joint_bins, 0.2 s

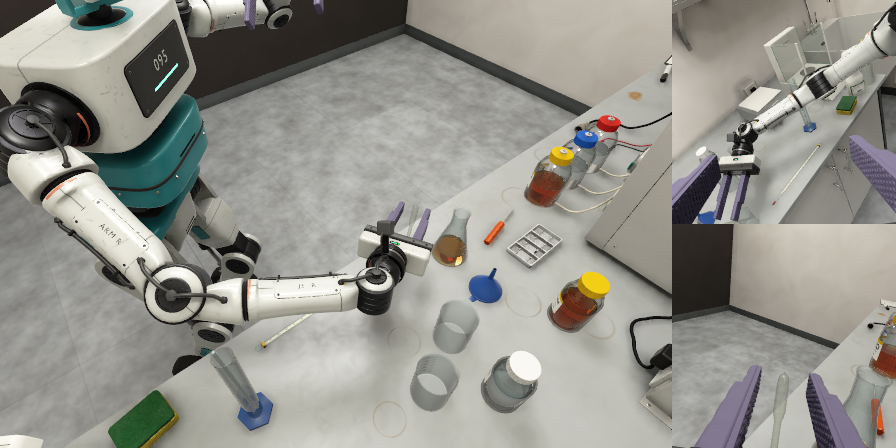R joints 53 27 -52 52 -49 58 -89, 642 -60 138, 27 93 -24, 96 -27 1, 45. L joints 63 54 -15 119 -57 81 -28, 359 112 466, 12 -89 -43, -97 -2 -23, 128. Torso joints 360. Camera 573 -636 747, -11 65 -75, 99 14 -2

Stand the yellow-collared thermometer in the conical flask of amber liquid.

128 128 128 128 128 128 128 90 128 128 128 128 128 128 128 255 128
